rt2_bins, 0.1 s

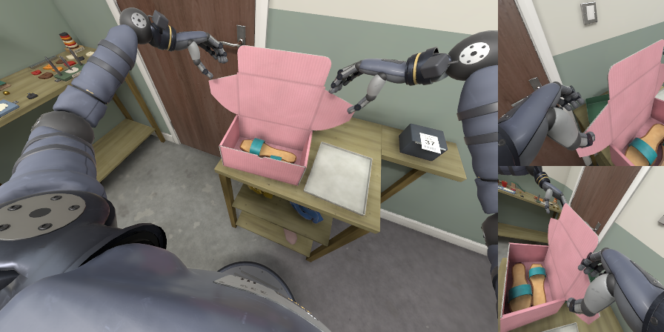R 611 -38 295, -3 37 -93, 54 79 30, 57, tips 15 10 124, 21 82 126, 4 83 125, -12 84 121, -28 85 109. L 630 360 296, 15 -53 -84, -91 25 -32, 57, tips 15 -10 124, 21 -82 125, 4 -83 125, -12 -84 122, -28 -85 109. Base. Camera 117 29 584, 53 23 -82, 39 -92 0

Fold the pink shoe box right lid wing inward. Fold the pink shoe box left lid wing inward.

0 134 126 128 135 132 115 102 128 128 128 128 128 128 128 128 128 128 128 128 128 128 128 128 128 128 128 128 128 102 128 128 128 128 128 128 128 128 128 128 128 128 128 128 128 128 128 128
